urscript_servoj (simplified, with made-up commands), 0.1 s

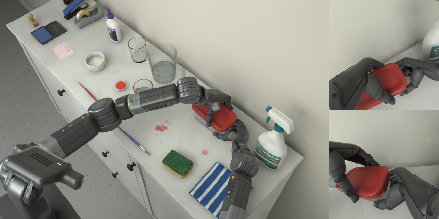R joints 70 21 -50 62 -98 39 -144, 709 -23 882, 0 85 -52, 100 1 2, 47, tips 17 3 125, 14 86 125, 6 44 63, -10 42 56, -22 41 51. L joints 91 6 -58 54 48 -75 44, 709 4 937, -1 -20 -98, -100 2 0, 95, tips 14 10 123, 21 -103 125, 4 -98 126, -13 -98 122, -27 -101 104. Torso joints 195. Camera 140 -426 1966, 35 47 -81, 74 -67 -7
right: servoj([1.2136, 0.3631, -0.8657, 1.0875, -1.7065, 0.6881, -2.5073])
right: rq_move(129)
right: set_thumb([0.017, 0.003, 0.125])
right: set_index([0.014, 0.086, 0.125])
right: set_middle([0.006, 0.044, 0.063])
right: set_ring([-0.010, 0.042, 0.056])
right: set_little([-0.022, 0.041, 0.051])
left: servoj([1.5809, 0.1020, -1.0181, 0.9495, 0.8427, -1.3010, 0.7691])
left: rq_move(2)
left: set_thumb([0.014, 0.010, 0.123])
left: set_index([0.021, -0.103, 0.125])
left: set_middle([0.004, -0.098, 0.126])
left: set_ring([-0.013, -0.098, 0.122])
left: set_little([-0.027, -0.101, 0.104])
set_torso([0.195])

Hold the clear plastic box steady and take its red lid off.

right: servoj([1.2094, 0.3584, -0.8699, 1.0684, -1.7048, 0.6956, -2.5105])
right: rq_move(169)
right: set_thumb([0.017, 0.050, 0.115])
right: set_index([0.020, 0.041, 0.114])
right: set_middle([0.007, 0.044, 0.063])
right: set_ring([-0.010, 0.043, 0.056])
right: set_little([-0.021, 0.041, 0.051])
left: servoj([1.6029, 0.0925, -1.0096, 0.9308, 0.8502, -1.3167, 0.7562])
left: rq_move(41)
left: set_thumb([0.015, -0.042, 0.122])
left: set_index([0.020, -0.079, 0.129])
left: set_middle([0.004, -0.083, 0.125])
left: set_ring([-0.012, -0.091, 0.123])
left: set_little([-0.028, -0.105, 0.102])
